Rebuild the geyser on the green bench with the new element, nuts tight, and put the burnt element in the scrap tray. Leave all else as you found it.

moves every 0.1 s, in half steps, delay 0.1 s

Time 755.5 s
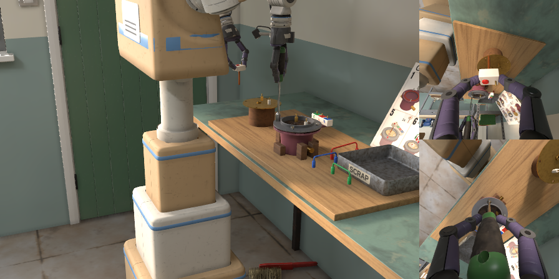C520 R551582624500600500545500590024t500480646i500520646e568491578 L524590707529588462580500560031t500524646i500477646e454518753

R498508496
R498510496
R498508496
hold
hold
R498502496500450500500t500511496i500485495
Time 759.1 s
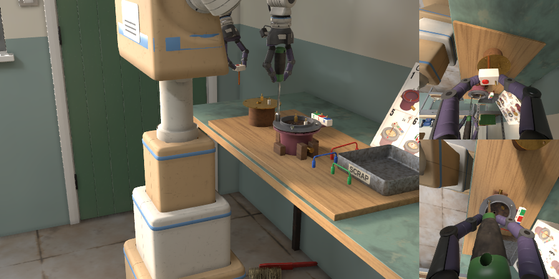C520 R551582624500600500584500555020t500481645i500518646e553472584 L524590707529588462580500560031t500524646i500477646e454518753

hold
R499494498
R499488498
R498478496
R498470496500502500500
R502464499500512500500
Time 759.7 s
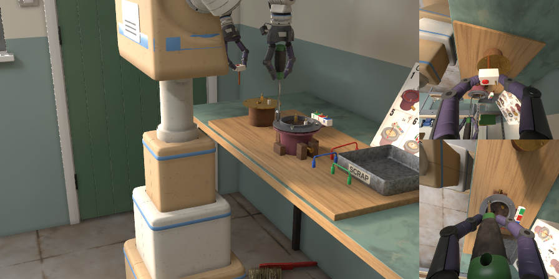C520 R551580624500600500584501554020t500481645i500518646e553471583 L524590707529588462580500560031t500524646i500477646e454518753

R504466500500530500500
R510476502500562500500
R512488501500592500500
R514496502500606500500e514514498
R515496504502610499500e513514499
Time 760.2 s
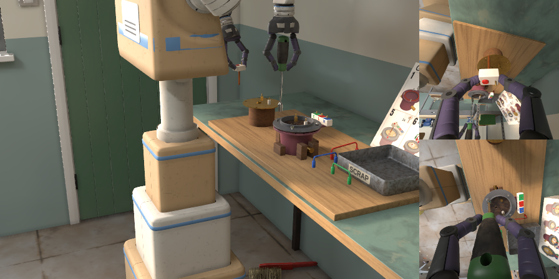C520 R553575625499600500600501507020t500481645i500518646e553469580 L524590707529588462580500560031t500524646i500477646e454518753

R515498504502612499500
R514498502500612500500
R516498501500610500500
R517496503499610498500
R517496503499614498500
